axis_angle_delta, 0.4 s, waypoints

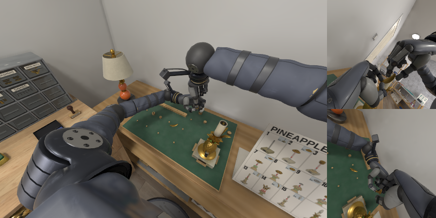R 480 173 285, -1 -32 -95, 82 54 -19, 10, tips 15 29 124, 15 65 125, 7 43 74, -10 40 66, -21 39 60. L 492 153 242, -64 -77 -1, -72 60 -34, 0, tips 18 -35 106, 20 -53 108, 7 -43 68, -10 -41 61, -22 -40 55. Base. Camera 114 51 612, 55 44 -71, 63 -78 0

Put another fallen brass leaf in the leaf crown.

right position: 0.0 0.0 -0.4; rotation: 0.24 -0.37 0.90 0.8; gripper: 0.9; thumb: 0.0 0.2 0.0; index: 0.0 -0.2 0.0; middle: 0.0 0.1 0.0; ring: 0.0 0.0 0.0; little: 0.0 0.0 0.0
left position: 0.0 0.0 0.0; thumb: 0.0 -0.1 0.0; index: -0.1 0.1 -0.2; middle: 0.0 0.0 0.1; ring: 0.0 0.0 0.0; little: 0.0 0.0 0.0
base: 0.0 0.0 0.0
